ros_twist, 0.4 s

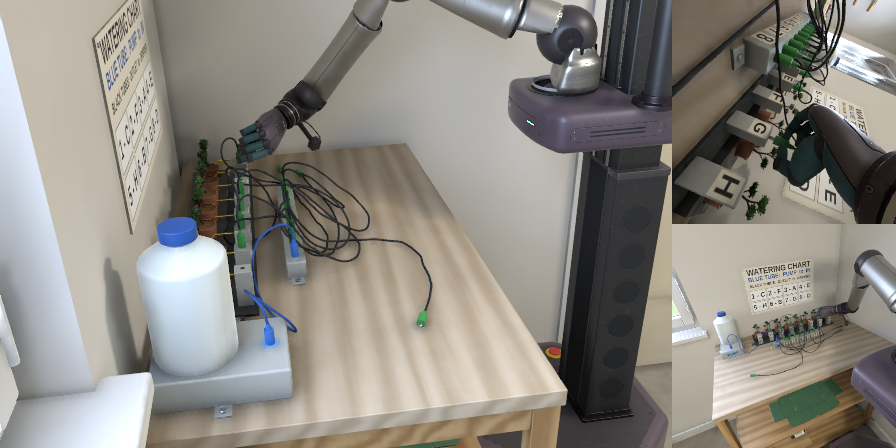R 745 -107 955, 94 3 -35, -4 100 -2, 2, tips 19 34 106, 18 57 108, 7 45 63, -10 43 55, -22 42 51. Base. Camera 682 1354 1493, -9 -89 -44, -99 13 -5

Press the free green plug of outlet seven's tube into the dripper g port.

twist: {linear: {x: -0.002, y: -0.006, z: -0.013}, angular: {x: 0.00, y: 0.00, z: 0.00}}
gripper: {position: 0.000}
thumb: {thumb_x: -0.002, thumb_y: 0.012, thumb_z: -0.005}
index: {index_x: 0.002, index_y: -0.011, index_z: -0.009}
middle: {middle_x: 0.000, middle_y: 0.000, middle_z: 0.000}
ring: {ring_x: 0.000, ring_y: 0.000, ring_z: 0.000}
little: {little_x: 0.000, little_y: 0.000, little_z: 0.000}
cmd_vel: {linear: {x: 0.000, y: 0.000}, angular: {z: 0.000}}
